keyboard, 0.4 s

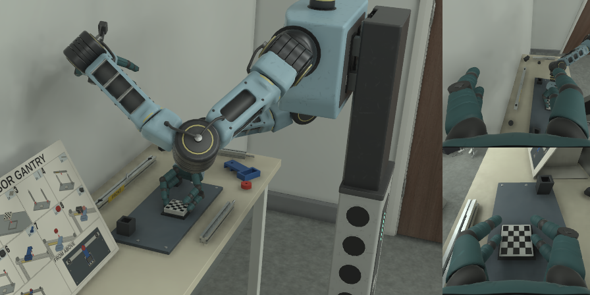R -78 878 1648, -28 57 -77, -94 0 34, 44, tips 19 -30 131, 19 30 131, -19 33 131, -19 -33 131. L -251 520 1620, 6 46 89, 99 11 -12, 112, tips 19 66 131, 19 -66 131, -19 -66 131, -19 66 131. Base. Camera 924, 2 40 92, 100 -4 0

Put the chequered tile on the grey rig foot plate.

R> f6 middle 0 -2 -1 ring 0 2 -1
